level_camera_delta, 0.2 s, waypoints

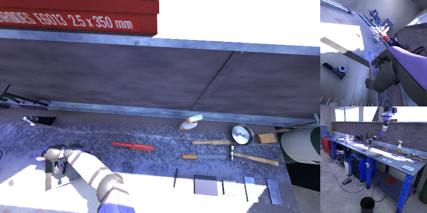R -645 732 -35, -25 97 3, -96 -25 -10, 42, tips 15 19 122, 21 76 123, 4 76 123, -13 76 120, -28 78 107. Base. Head 5 69. Camera 1712, 0 93 36, 100 0 0

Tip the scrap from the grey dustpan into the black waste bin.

R526500481496482502499t500500500i500500500m500500500r500499500l500500500 B500500500
